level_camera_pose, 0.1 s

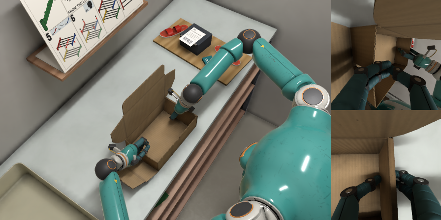R 52 1159 791, -21 93 30, 60 -12 79, 16, tips 0 -18 143, 12 16 145, -12 15 145. L -76 1113 599, 49 56 67, 33 -83 45, 0, tips 0 10 144, 12 3 142, -12 2 143. Base. Camera 1195, 0 82 57, 100 0 0
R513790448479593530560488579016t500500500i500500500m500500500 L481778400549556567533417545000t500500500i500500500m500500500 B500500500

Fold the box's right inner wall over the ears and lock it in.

R513790448475592530560490579002t500508498i500494499m500493499 L481781400550555567533417545000t500498499i500489504m500493502
